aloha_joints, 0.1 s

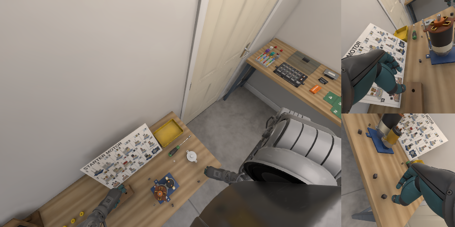R joints -16 53 -87 98 -67 -55 104, 24 -227 84, 7 -14 -99, 90 44 0, 11, tips 15 28 124, 15 65 125, 7 43 74, -10 40 66. L joints -4 48 -37 100 -111 41 124, 341 210 173, 0 0 -100, -34 94 0, 38, tips 15 -20 124, 23 -73 125, 6 -73 125, -10 -40 66. Torso joints 744. Base. Camera 200 -46 1026, 28 -32 -90, -75 -66 0
[-0.069, 0.837, -0.646, 1.738, -1.929, 0.709, 2.165, 0.40, 0.015, -0.020, 0.124, 0.023, -0.073, 0.125, 0.006, -0.073, 0.125, -0.010, -0.040, 0.066, -0.276, 0.917, -1.525, 1.704, -1.178, -0.966, 1.820, 0.11, 0.015, 0.028, 0.124, 0.015, 0.065, 0.125, 0.007, 0.043, 0.074, -0.010, 0.040, 0.066, 0.744, 0.000, 0.000, 0.000]

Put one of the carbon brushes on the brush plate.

[-0.069, 0.837, -0.647, 1.737, -1.929, 0.709, 2.165, 0.39, 0.015, -0.021, 0.124, 0.024, -0.074, 0.125, 0.006, -0.073, 0.125, -0.010, -0.040, 0.066, -0.272, 0.874, -1.519, 1.629, -1.194, -0.954, 1.852, 0.11, 0.015, 0.027, 0.125, 0.015, 0.064, 0.126, 0.007, 0.043, 0.074, -0.010, 0.040, 0.066, 0.744, 0.000, 0.000, 0.000]
